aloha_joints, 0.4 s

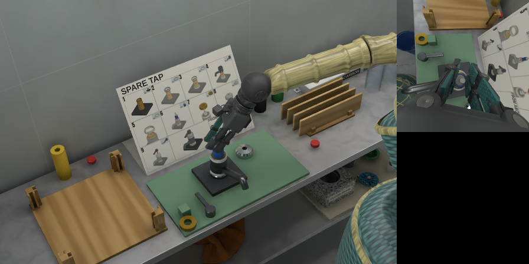R joints 111 21 80 106 103 50 9, 673 215 164, 15 52 -84, 97 -26 1, 21. Torso joints 512. Camera -526 697 1390, 69 -25 -67, -38 -92 -5
[1.934, 0.363, 1.391, 1.847, 1.791, 0.874, 0.160, 0.18, 0.512]

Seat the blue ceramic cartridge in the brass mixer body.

[1.911, 0.359, 1.363, 1.858, 1.754, 0.845, 0.175, 0.00, 0.511]
